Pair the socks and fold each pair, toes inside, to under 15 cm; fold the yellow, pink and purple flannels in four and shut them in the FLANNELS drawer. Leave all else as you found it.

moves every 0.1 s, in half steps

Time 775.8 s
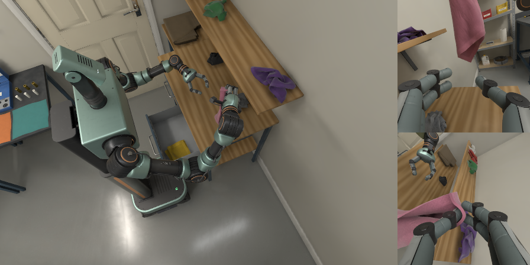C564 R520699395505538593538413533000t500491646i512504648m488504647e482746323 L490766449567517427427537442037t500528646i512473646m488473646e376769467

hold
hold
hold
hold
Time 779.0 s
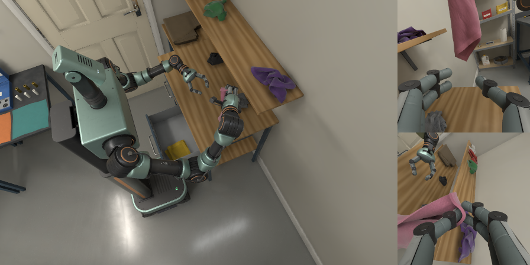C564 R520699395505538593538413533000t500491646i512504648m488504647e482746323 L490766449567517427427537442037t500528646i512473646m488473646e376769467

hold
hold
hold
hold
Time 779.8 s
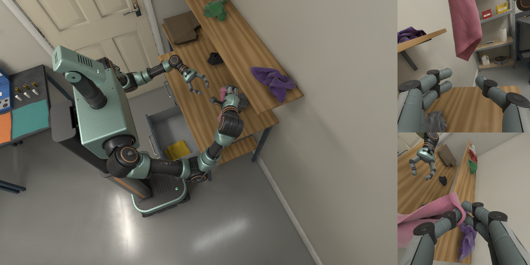C564 R520699395505538593538413533000t500491646i512504648m488504647e482746323 L490766449567517427427537442037t500528646i512473646m488473646e376769467

hold
hold
hold
hold
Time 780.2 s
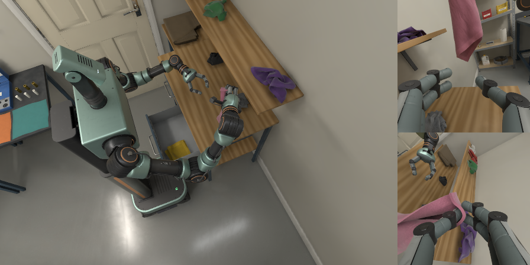C564 R520699395505538593538413533000t500491646i512504648m488504647e482746323 L490766449567517427427537442037t500528646i512473646m488473646e376769467

hold
hold
hold
hold
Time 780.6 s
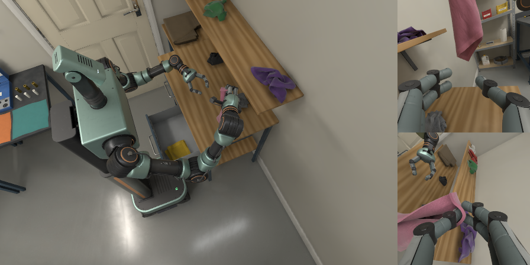C564 R520699395505538593538413533000t500491646i512504648m488504647e482746323 L490766449567517427427537442037t500528646i512473646m488473646e376769467

hold
hold
hold
hold
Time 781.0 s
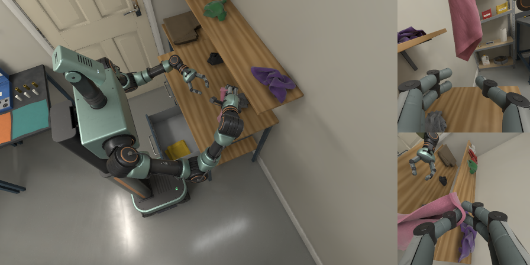C564 R520699395505538593538413533000t500491646i512504648m488504647e482746323 L490766449567517427427537442037t500528646i512473646m488473646e376769467

hold
R497500501500504511500 L497498497
R497500501501510522500 L496498494
R497500501501512526500 L496500494501498498500
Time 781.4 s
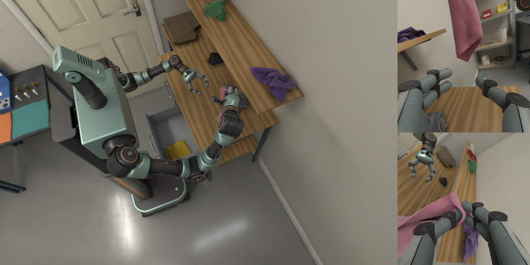C564 R520699396505538592545417531000t500491646i512504648m488504647e481746324 L490766449567517427427537442037t500528646i512473646m488473646e376769467

R496500500503512527500
R496500500504512525500 L498500495
R497500501502512524500 L498500495499500497500
R499500502501512526500 L496500494
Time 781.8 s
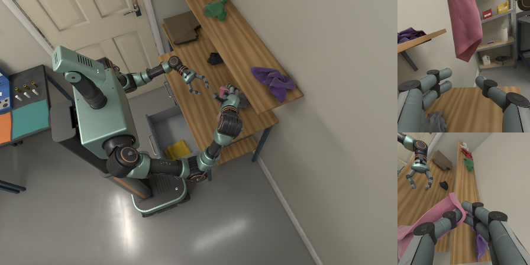C564 R520700396506537593563426525000t500491646i512504648m488504647e481747324 L490766448567516428428538442037t500528646i512473646m488473646e375770466

R499498502501512526500 L496500494501498498500
R497498501501512526500 L498498495501498498500
R496500500502512524500 L497498497
R496500500504512525500 L497498497501500498500
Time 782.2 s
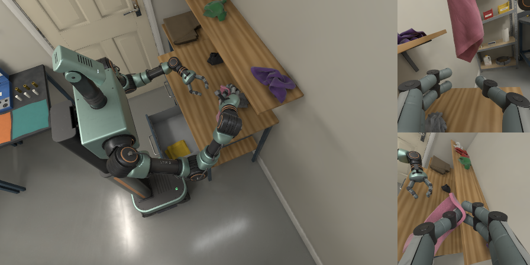C564 R520700397507538592577439519000t500491646i512504648m488504647e481747326 L489767447568516429429539441037t500528646i512473646m488473646e374770466

R497500501503512527500 L496500494501498498500
R499500502501512526500 L498500495499498497500
R497500501501512526500 L498500495
R497500503501512526500 L498498495501500498500
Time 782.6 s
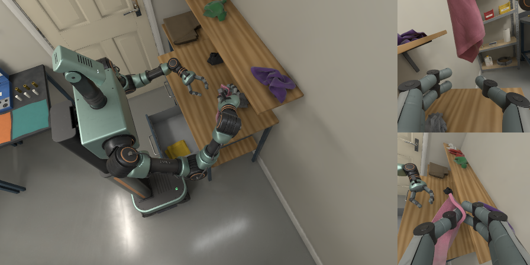C564 R520700397508538592589455510000t500491646i512504648m488504647e480747326 L489767447569514429430539440037t500528646i512473646m488473646e373771465

R497500503502510524500 L496498494
R497500501502510524500 L496500494501498498500
R498500499503512527500
R497500501501512526500 L498498495501500498500
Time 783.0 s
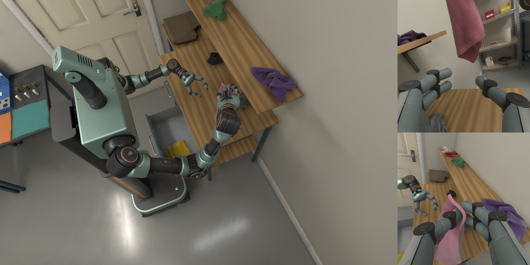C564 R520701398508538592596473502000t500491646i512504648m488504647e480747327 L489767446570514430431540440037t500528646i512473646m488473646e372771464

R497500501502512524500 L498498495501500498500
R497500501502512524500 L497500497499498497500
R497500501503512527500 L495500496499498497500
R497498501501512526500 L496500494
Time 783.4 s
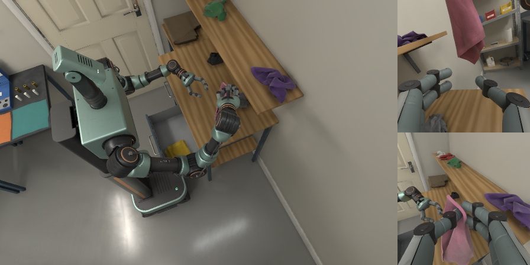C564 R520701399509539592599491494000t500491646i512504648m488504647e479748329 L489767445571513430432541439037t500528646i512473646m488473646e372771463

R497500501501512526500 L496500494501500498500
R497500501501512526500 L498500495
R497500501503512527500 L498498495501498498500
R497498501504512525500 L498498495
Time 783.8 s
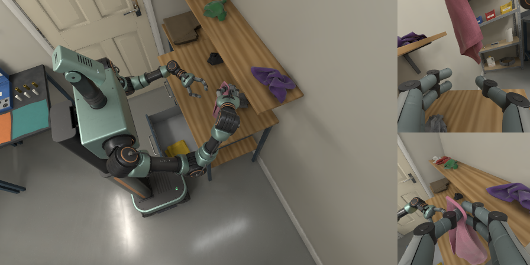C564 R520702399510540591598511485000t500491646i512504648m488504647e479748330 L488768444571512431433542439037t500528646i512473646m488473646e371772462

R497500501502512524500 L496498494
R497500501502512524500 L498498495499500497500
R497500503501512526500 L497500497
R497500501501510526500 L497500497501498498500
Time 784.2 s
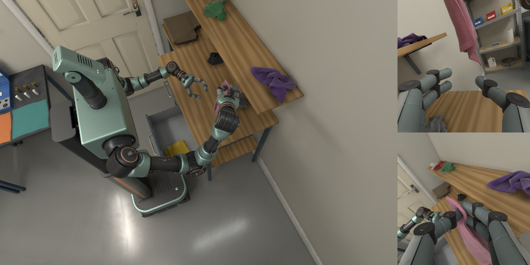C564 R520702400510541591593529476000t500491646i512504648m488504647e479748331 L488768444571511431434543438037t500528646i512473646m488473646e371772461

R497500501501510526500 L498500495501498498500
R497500501502512524500 L496500494
R497498501504512525500 L496500494501500498500
R497500501503512527500
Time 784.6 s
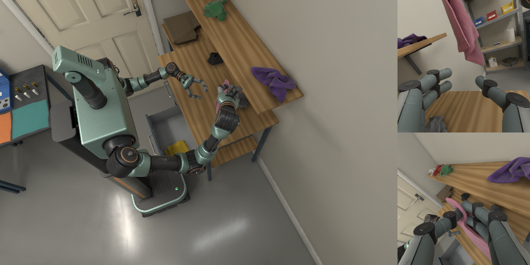C564 R520702401510541591584546470000t500492646i512504648m488504647e479748332 L488768443572510432435544438037t500528646i512473646m488473646e370772460

R497500501501512526500 L498498495501498498500
R497500501501512526500 L498500495
R497498501502512524500 L496500494499498497500
R497500501501512526500
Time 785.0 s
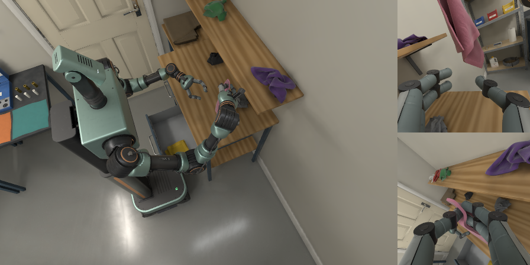C564 R520703401510542590570561464000t500492646i512504648m488504647e479748333 L488768442573509432436544437037t500528646i512473646m488473646e369773459

R497500501501512526500 L498498495501500498500
R497500501501512526500 L498498495501500498500
R497500501504512525500 L498500495
R497500501503512527500 L496500494501498498500
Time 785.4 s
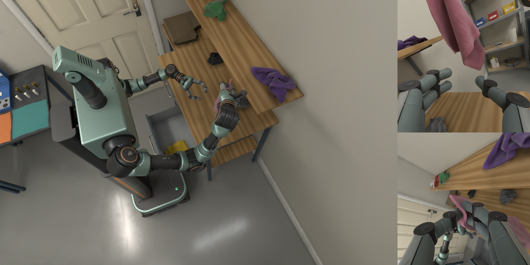C564 R520703402510543590554574459000t500492646i512505648m488504647e478747335 L488768441573509433437545437037t500528646i512473646m488473646e369773458

R497500501501510526500 L496500494501498498500
R497498501502510524500
R499500502502512524500 L498500495501500498500
R499500502501512526500
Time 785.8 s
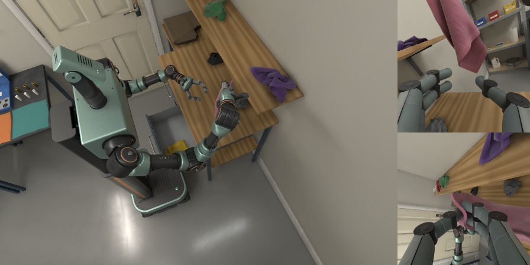C564 R520704403509543590536583456000t500492646i512505648m488504647e478747335 L487769441574508433438546437037t500528646i512473646m488473646e368773457

R497500501502512524500 L498500495499498497500
R498498499501508515500 L497498497
R496498499
hold
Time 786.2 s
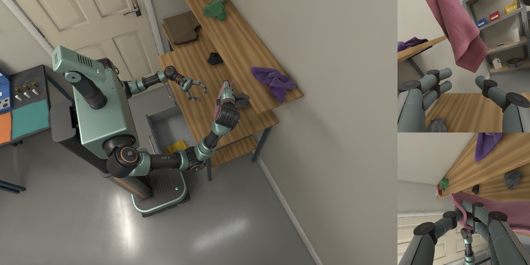C564 R520704403509544589523586455000t500492646i512505648m488505647e478747336 L487769440575507434439547436037t500528646i512473646m488473646e367774456

hold
hold
hold
hold
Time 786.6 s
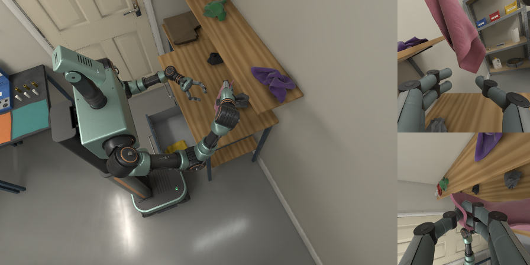C564 R520704403509544589523586455000t500492646i512505648m488505647e478747336 L487769440575507434439546436037t500528646i512473646m488473646e367774456

hold
hold
hold
hold
